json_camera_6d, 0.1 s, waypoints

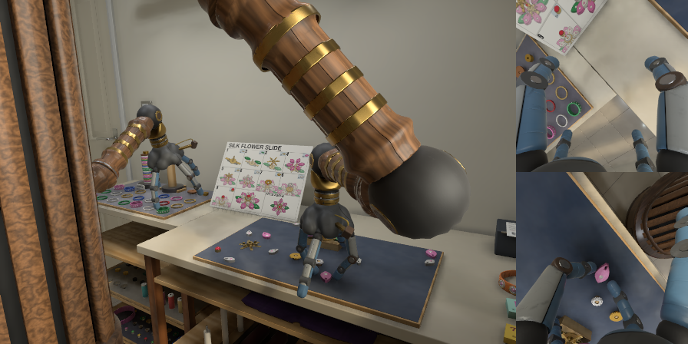R 170 249 887, 3 98 21, -86 -8 51, 37, tips 0 -28 179, 146 0 157, 0 28 178, -146 0 158. L -297 57 1306, 22 85 48, 83 9 -55, 195, tips 0 110 179, 110 0 179, 0 -110 179, -110 0 179. Base. Camera 470, -4 -98 -21
{"right": {"position": [0.170, 0.249, 0.887], "rotation": [-0.513, 0.200, -0.835, -0.858, -0.083, 0.507], "gripper": 0.037, "thumb": [0.000, -0.028, 0.179], "index": [0.146, 0.000, 0.157], "middle": [0.000, 0.028, 0.178], "ring": [-0.146, 0.000, 0.158]}, "left": {"position": [-0.297, 0.057, 1.306], "rotation": [0.509, -0.519, 0.686, 0.832, 0.092, -0.548], "gripper": 0.195, "thumb": [0.000, 0.110, 0.179], "index": [0.110, 0.000, 0.179], "middle": [0.000, -0.110, 0.179], "ring": [-0.110, 0.000, 0.179]}, "base": [0.000, 0.000, 0.000]}

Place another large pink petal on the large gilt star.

{"right": {"position": [0.170, 0.249, 0.887], "rotation": [-0.513, 0.200, -0.835, -0.858, -0.084, 0.507], "gripper": 0.032, "thumb": [0.000, -0.024, 0.179], "index": [0.146, 0.000, 0.157], "middle": [0.000, 0.025, 0.178], "ring": [-0.145, 0.000, 0.158]}, "left": {"position": [-0.297, 0.057, 1.306], "rotation": [0.510, -0.511, 0.691, 0.832, 0.090, -0.547], "gripper": 0.195, "thumb": [0.000, 0.110, 0.179], "index": [0.110, 0.000, 0.179], "middle": [0.000, -0.110, 0.179], "ring": [-0.110, 0.000, 0.179]}, "base": [0.000, 0.000, 0.000]}
